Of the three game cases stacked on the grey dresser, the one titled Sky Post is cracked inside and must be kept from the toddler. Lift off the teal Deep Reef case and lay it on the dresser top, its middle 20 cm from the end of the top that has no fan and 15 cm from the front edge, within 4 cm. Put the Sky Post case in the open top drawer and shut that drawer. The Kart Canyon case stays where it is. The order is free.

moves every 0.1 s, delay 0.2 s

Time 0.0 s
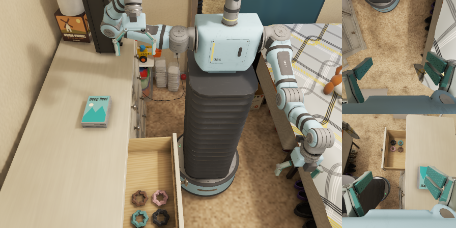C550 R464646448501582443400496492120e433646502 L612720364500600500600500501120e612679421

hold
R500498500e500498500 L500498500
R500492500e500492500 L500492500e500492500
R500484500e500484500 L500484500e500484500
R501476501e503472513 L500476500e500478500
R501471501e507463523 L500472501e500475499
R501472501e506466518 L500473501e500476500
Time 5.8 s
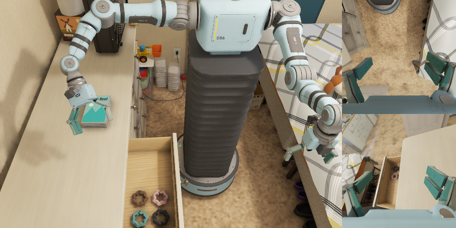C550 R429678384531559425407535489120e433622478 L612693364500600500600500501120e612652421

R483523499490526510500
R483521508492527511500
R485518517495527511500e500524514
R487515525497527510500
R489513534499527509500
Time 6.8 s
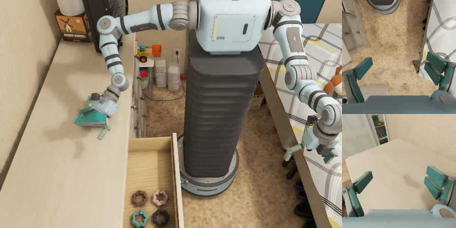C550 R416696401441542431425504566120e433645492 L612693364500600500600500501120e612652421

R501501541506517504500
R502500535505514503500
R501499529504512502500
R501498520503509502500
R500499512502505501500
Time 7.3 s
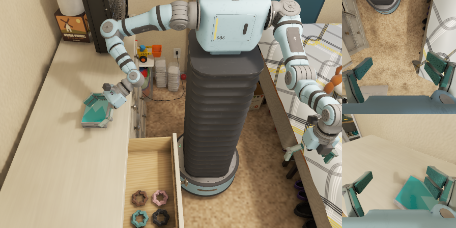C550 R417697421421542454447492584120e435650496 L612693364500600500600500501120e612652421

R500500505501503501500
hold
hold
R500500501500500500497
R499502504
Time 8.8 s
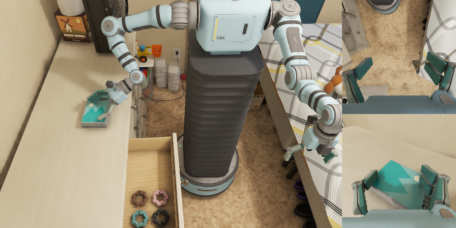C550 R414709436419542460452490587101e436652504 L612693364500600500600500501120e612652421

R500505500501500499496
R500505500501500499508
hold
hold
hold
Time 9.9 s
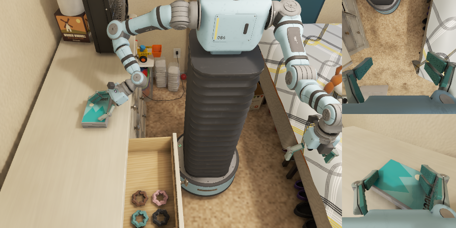C550 R414709436416541464457489590099e441661506 L613693364500600500600500501120e612652421

R494504494500519499500
R494504495500520499500
R494504495500520499500
R495504495500520499500
R495504494500520499500
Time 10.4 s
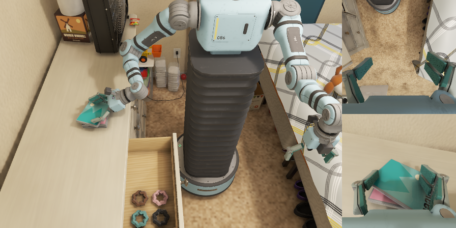C550 R411709434409541494489489599099e453682494 L613693364500600500600500501120e612652421

R495504495500520499500
R494504495500520499500
R494504494500520499500
R494504494500520499500
R494504495500520499500
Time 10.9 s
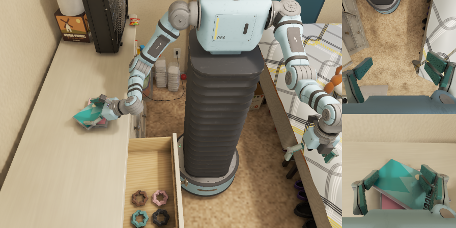C550 R408709431413541527525490596099e463687473 L613693364500600500600500501120e612652421

R494504495500519499500
R494504494499519499500
R494504494499519499500
R495500495499515499500
R497496495499510499500
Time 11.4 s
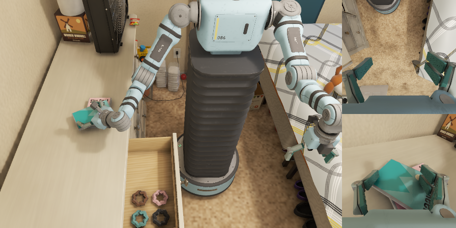C550 R406709429428541556558490581099e467678450 L613693364500600500600500501120e612652421

R498493497499503498500
R501490500499495498505
R504492503499487498500
R506495506499483497503
R506498506499481497500
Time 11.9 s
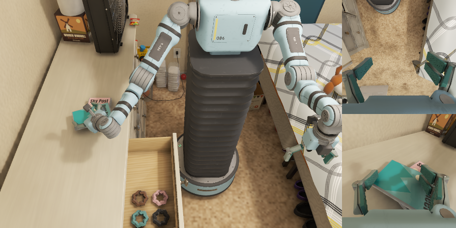C550 R405706427433543561563489577104e466677450 L612693363500600500600500501120e612652421

R505499505500481497503
R505500504500481497500
R505499504500482497500
R505499504500481497500
R506499504500481497505
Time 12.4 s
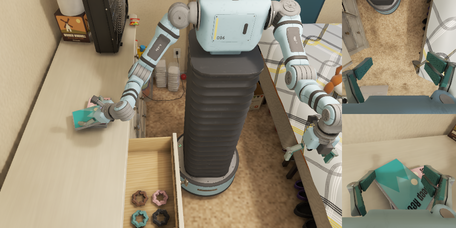C550 R408705429419549534532488594109e460684471 L612693364500600500600500501120e612652421

R506499504499481497500
R506499504499481497500
R506499504500480496503
R506498503500480496505
R505498503500481496500
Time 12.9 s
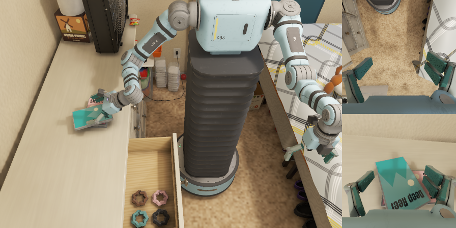C550 R412704431415552503497489599116e448676490 L612693364500600500600500501120e612652421

R506499503500483496500
R506499502500487497500
R505500500500491497500
R503500499501496497500
R502501499
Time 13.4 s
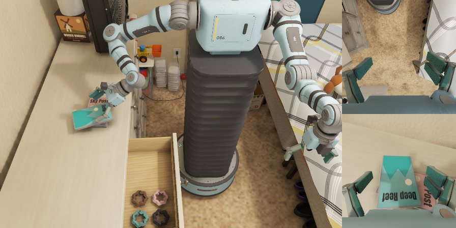C550 R415704433420555478468491594119e434647494 L612693364500600500600500501120e612652421

hold
hold
hold
hold
R500499501
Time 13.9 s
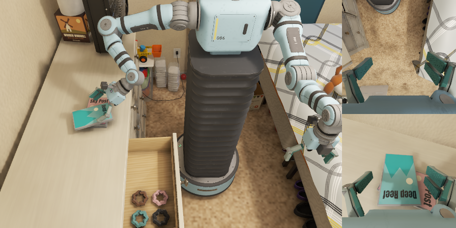C550 R415704432421557477466491594119e433644492 L612693364500600500600500501120e612652421

hold
hold
hold
hold
R501502502500499501500
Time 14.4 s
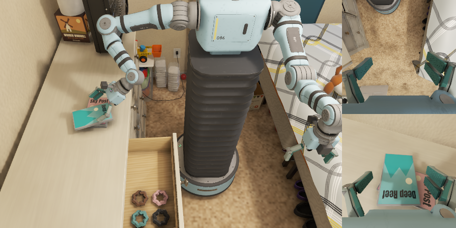C550 R415704433421557477466491594119e433642491 L612693363500600500600500501120e612652421

R501505503
R502509504499499502500
R502512504
R502513503499500502500
R501512502
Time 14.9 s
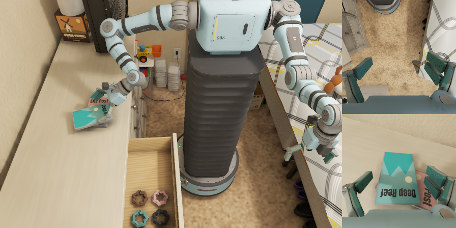C550 R416707434421556476465491593119e436652497 L612693364500600500600500501120e612652421

R501509501
R501506501
hold
hold
hold
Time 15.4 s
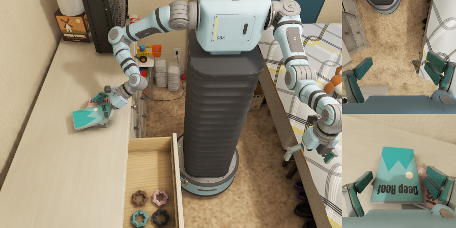C550 R416711434420555475465491593119e440662501 L612693364500600500600500501120e612652421

R500500500500500500471
hold
hold
hold
hold
hold
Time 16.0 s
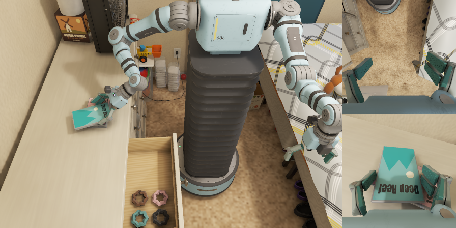C550 R416711434420555475465491593105e440662501 L612693364500600500600500501120e612652421

R500499500
R500496500
R500492500
R500487500
R500484500
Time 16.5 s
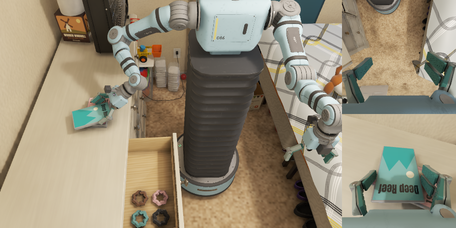C550 R416710434420555475465491593105e438659500 L612693364500600500600500501120e612652421

R500484500
R500488500
hold
hold
hold
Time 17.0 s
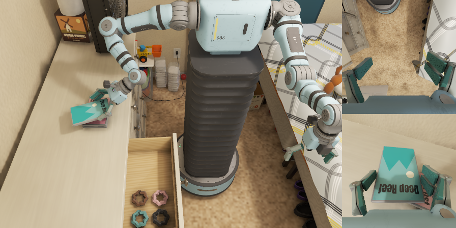C550 R416704434420555475465491593105e433645494 L612693363500600500600500501120e612652421

hold
R500500494500498501500
R501500485500497500500
R502501471499494500500
R504503458499491500500
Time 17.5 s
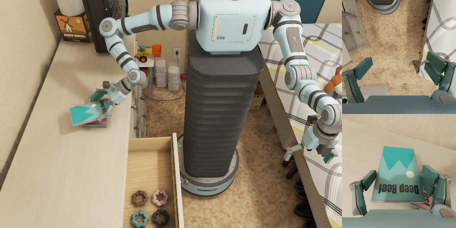C550 R416704432420555475464490593105e435651496 L612693364500600500600500501120e612652421

R504504450499489501500
R505504446498488501500
R505503444498488501500
R506503444498488501500
R506503445498487501500
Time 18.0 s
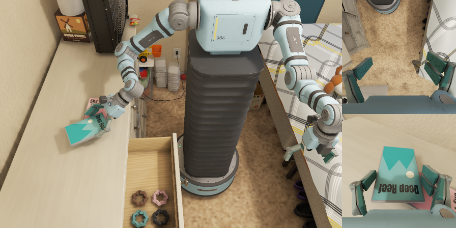C550 R417706407426555463449490586105e450678488 L612693364500600500600500501120e612652421

R506502445498487500500
R505502445498488500500
R505502446499488500500
R506502446499488500500
R506503447499488500500
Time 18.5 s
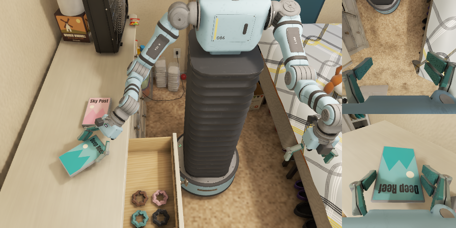C550 R418708378434555449434490574105e462685467 L612693364500600500600500501120e612652421

R506505449498489500500
R505508453498491500500
R504512462499493500500
R503515471500495500500
R503514482499497500500
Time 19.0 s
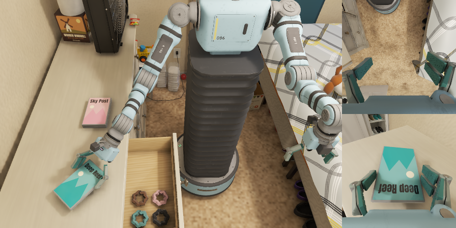C550 R420712353443555438422490562105e472677446 L612693363500600500600500501120e612652421

R503512490499498500500
R502508497500499500500
R501504499
R501503500
R501503500501500500515
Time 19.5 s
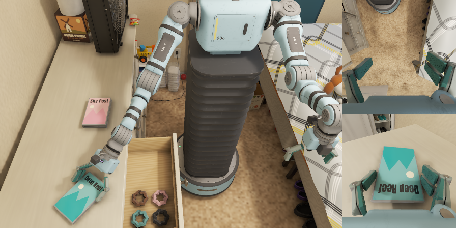C550 R421717348445554436421491560105e475671438 L612693364500600500600500501120e612652421

hold
hold
hold
hold
hold
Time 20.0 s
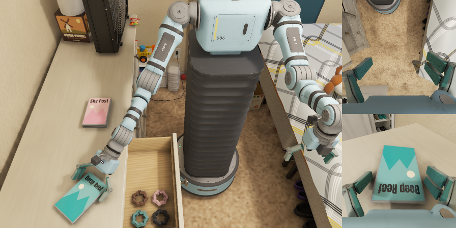C550 R421718348445554436421490560120e475671438 L612693363500600500600500501120e612652421

R500493501
R499487503
R498482512499502500500
R498480523499504501500
R497482539499506502500
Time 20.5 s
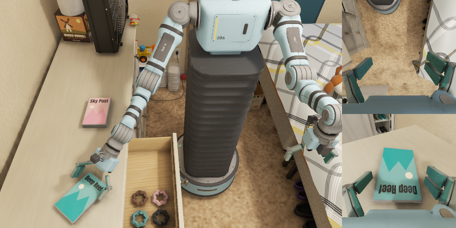C550 R421714350445554437421491561120e473674442 L612693363500600500600500501120e612652421

R496487550499507502500
R495491555498508502500
R494493557499509502500
R494494557499509502500
R494494556499509502500
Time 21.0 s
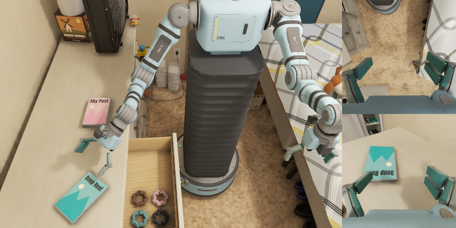C550 R420707375436551443430490570120e463685467 L612693364500600500600500501120e612652421

R494493557499510502500
R494493557500510502500
R494493558500510503500
R494493558500510503500
R494492556500510502500
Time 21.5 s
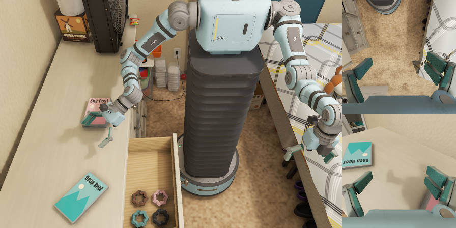C550 R418704404427548452441490580120e448676491 L612693364500600500600500501120e612652421

R495493552500509502500
R496494538500507502500
R497496525501506501500
R497497513
hold
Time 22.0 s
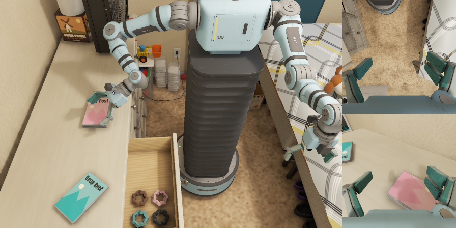C550 R417701427420545460451490587120e435651497 L612693364500600500600500501120e612652421

hold
hold
R499503505500500500496
R498508509500499500485
R495514515
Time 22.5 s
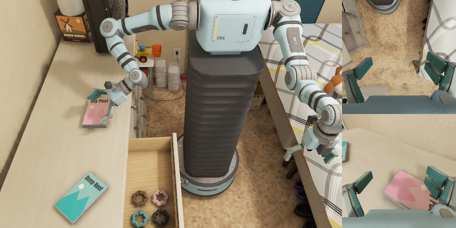C550 R416701428420545462452489587118e434648496 L612693364500600500600500501120e612652421

R494518519500499500494
R495520518
R496519513
R498515508
R499511503500502500500
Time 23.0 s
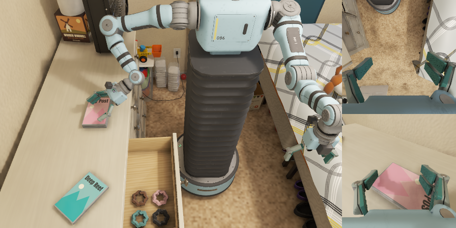C550 R414710436420545460451490587100e435649501 L612693363500600500600500501120e612652421

R499506499500506500500
R498504497501511500500
R496504496501516499497
R495504495500518499500
R494504494500520499500
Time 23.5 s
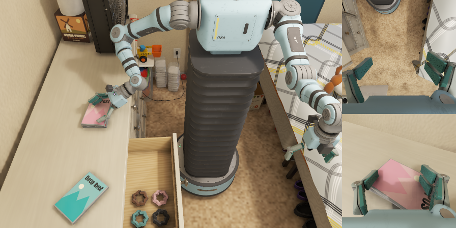C550 R413712436415545472464490593100e443666505 L613693364500600500600500501120e612652421

R495505494500520500500
R496505495500520499500
R496505495500520499500
R495505495500520499500
R495505494500520499500
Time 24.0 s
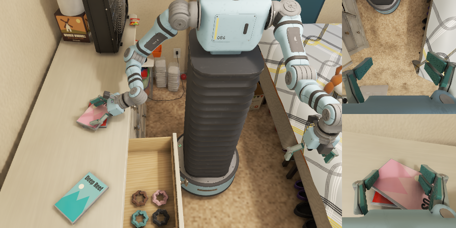C550 R411712433410544504499490599098e456684491 L613693364500600500600500501120e612652421

R495505494500520499500
R495505495500519499500
R495505495500520498500
R496505495500519498500
R495505494500519499500
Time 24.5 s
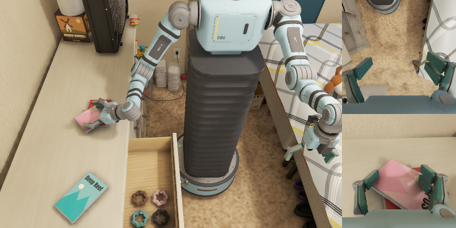C550 R408712431418544536535490593098e464687469 L613693364500600500600500501120e612652421

R495504494499519499500
R496502494499517498500
R497498495499513498503
R497494497
R499490499499497499505
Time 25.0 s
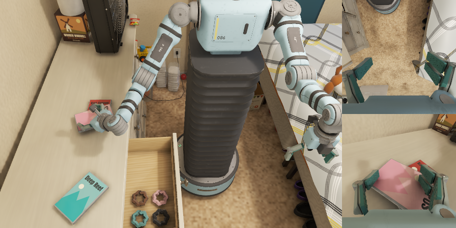C550 R407712428433545560562489578098e468677449 L612693364500600500600500501120e612652421

R501491502499489498500
R503494504499484498500
R503498504500481498500
R503499504500480498505
R502500503500480497500
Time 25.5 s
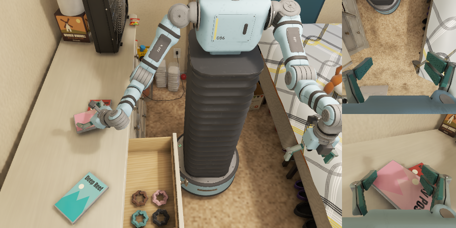C550 R408708428425548545546489588104e464683461 L612693364500600500600500501120e612652421

R502499503500481497500
R502499503500481498503
R503499503500481498505
R503499503500481497500
R503498502500480497503
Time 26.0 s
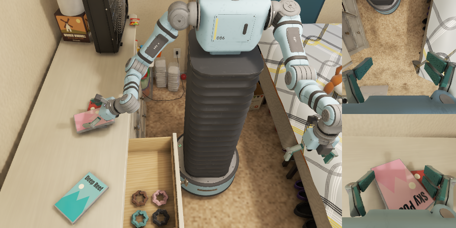C550 R409708430416551516511489599114e456683481 L612693364500600500600500501120e612652421

R503498502500480497500
R503499502499480497500
R503499502499481497500
R503499501500483496503
R503499501501487497500
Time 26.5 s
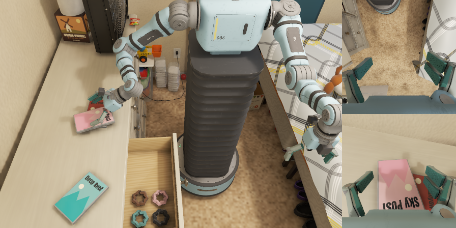C550 R411707431417554484475491596117e441665496 L612693364500600500600500501120e612652421

R504500500501491497500
R503500499
R501500499501499498500
hold
hold
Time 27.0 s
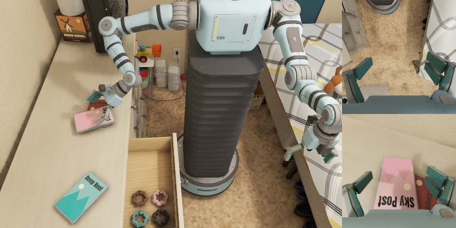C550 R412707431422557473462491592120e433645493 L612693364500600500600500501120e612652421

R500503500500501500500
R501508500
R502514500500501500500
R502517500500501500500
R502514499
